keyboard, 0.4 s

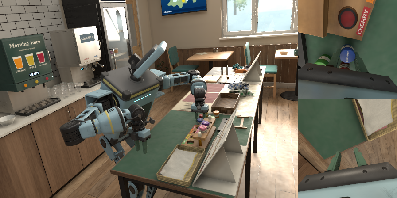R -113 636 1047, -1 100 0, 75 1 -66, 41. L 281 736 1519, -1 100 1, -88 -1 47, 41. Base. Camera 769, -4 33 94, 99 12 0

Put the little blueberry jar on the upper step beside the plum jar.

L> d1 r60 s3 x6
